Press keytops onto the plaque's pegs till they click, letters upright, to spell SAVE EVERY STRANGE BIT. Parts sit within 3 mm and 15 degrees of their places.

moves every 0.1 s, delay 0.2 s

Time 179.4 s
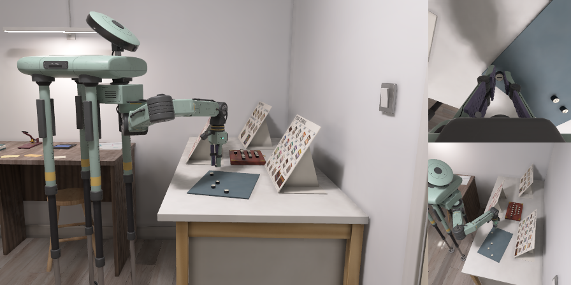C511 R506601665500600500554501416016e452536593

R540496546500478499500e546502541
R535498550500478499500e542504542
R530499552500478499500e539506544
R523501554500477499500e535506546
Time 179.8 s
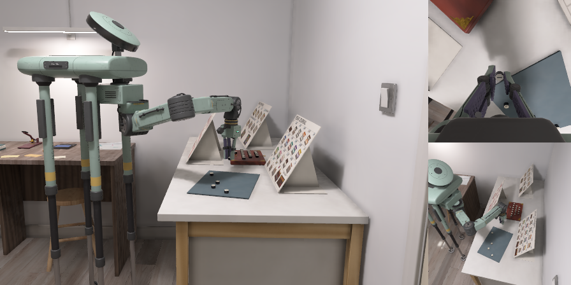C511 R521599681499600500574501433016e472537609

R517501557501477499500e530506546
R510501558501478499500e525504546
R504502560501478499500e523506548
R498504561500478499500e519505548
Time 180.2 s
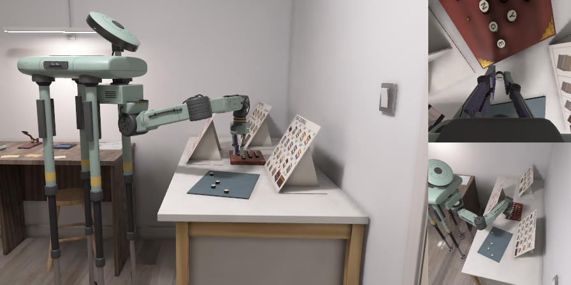C511 R530598704499600500592501460016e486539629

R494506557500480499500e515506545
R492506545501485499500e510505535
R493505533501489499500
R495504520501493500500
